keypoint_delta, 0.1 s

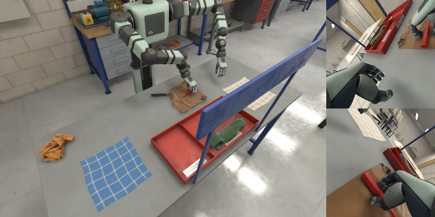R 188 755 900, -1 100 0, 71 0 -71, 28, tips 12 19 104, 18 60 105, 3 60 105, -10 60 102. L 387 688 1008, -7 100 -2, -23 0 97, 36, tips 12 -15 104, 18 -64 105, 3 -63 106, -11 -64 102. Base. Camera 770, -1 72 69, 100 1 0

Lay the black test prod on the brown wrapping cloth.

R499489499506501497499500503t500500500i500499500m500500500r500500500 L500500500501500495499500504t500500500i500500500m500500499r500500500 B500500500
